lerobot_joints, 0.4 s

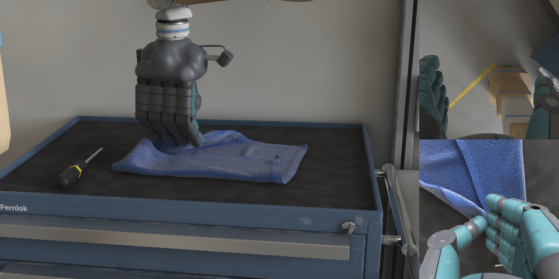R joints -10 69 97 68 -83 -116, 340 -591 63, 0 -1 -100, -49 87 -1, 0, tips 0 -17 180, 43 5 183, 14 5 183, -14 5 183, -43 5 183. L joints 49 13 57 15 -105 97, 652 241 98, 0 0 -100, 0 -100 0, 156, tips 0 97 180, 43 -93 183, 14 -93 183, -14 -93 183, -43 -93 183. Torso joints 728. Camera -586 -41 407, 79 -53 -32, -56 -82 -3
{"right_j1.pos": -10.1, "right_j2.pos": 69.4, "right_j3.pos": 96.6, "right_j4.pos": 68.0, "right_j5.pos": -82.5, "right_j6.pos": -116.0, "right_grip.pos": 0, "right_thumb_x.pos": 0.0, "right_thumb_y.pos": -16.8, "right_thumb_z.pos": 179.8, "right_index_x.pos": 42.7, "right_index_y.pos": 4.9, "right_index_z.pos": 182.9, "right_middle_x.pos": 14.2, "right_middle_y.pos": 5.0, "right_middle_z.pos": 183.0, "right_ring_x.pos": -14.2, "right_ring_y.pos": 5.0, "right_ring_z.pos": 183.0, "right_little_x.pos": -42.7, "right_little_y.pos": 4.8, "right_little_z.pos": 182.9, "left_j1.pos": 49.2, "left_j2.pos": 13.0, "left_j3.pos": 56.9, "left_j4.pos": 14.9, "left_j5.pos": -104.5, "left_j6.pos": 97.1, "left_grip.pos": 100, "left_thumb_x.pos": 0.0, "left_thumb_y.pos": 96.6, "left_thumb_z.pos": 180.2, "left_index_x.pos": 42.7, "left_index_y.pos": -93.4, "left_index_z.pos": 183.4, "left_middle_x.pos": 14.2, "left_middle_y.pos": -93.4, "left_middle_z.pos": 183.4, "left_ring_x.pos": -14.2, "left_ring_y.pos": -93.4, "left_ring_z.pos": 183.4, "left_little_x.pos": -42.7, "left_little_y.pos": -93.4, "left_little_z.pos": 183.4, "t1.pos": 728.4}

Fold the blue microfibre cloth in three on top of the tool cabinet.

{"right_j1.pos": -16.5, "right_j2.pos": 74.2, "right_j3.pos": 109.5, "right_j4.pos": 69.9, "right_j5.pos": -79.9, "right_j6.pos": -76.6, "right_grip.pos": 0, "right_thumb_x.pos": 0.0, "right_thumb_y.pos": 11.8, "right_thumb_z.pos": 165.0, "right_index_x.pos": 42.7, "right_index_y.pos": -6.9, "right_index_z.pos": 177.6, "right_middle_x.pos": 14.2, "right_middle_y.pos": -6.8, "right_middle_z.pos": 177.6, "right_ring_x.pos": -14.2, "right_ring_y.pos": -6.8, "right_ring_z.pos": 177.6, "right_little_x.pos": -42.7, "right_little_y.pos": -6.9, "right_little_z.pos": 177.5, "left_j1.pos": 49.3, "left_j2.pos": 13.0, "left_j3.pos": 56.6, "left_j4.pos": 14.9, "left_j5.pos": -104.4, "left_j6.pos": 97.1, "left_grip.pos": 100, "left_thumb_x.pos": 0.0, "left_thumb_y.pos": 96.6, "left_thumb_z.pos": 180.2, "left_index_x.pos": 42.7, "left_index_y.pos": -93.4, "left_index_z.pos": 183.4, "left_middle_x.pos": 14.2, "left_middle_y.pos": -93.4, "left_middle_z.pos": 183.4, "left_ring_x.pos": -14.2, "left_ring_y.pos": -93.4, "left_ring_z.pos": 183.4, "left_little_x.pos": -42.7, "left_little_y.pos": -93.4, "left_little_z.pos": 183.4, "t1.pos": 728.5}
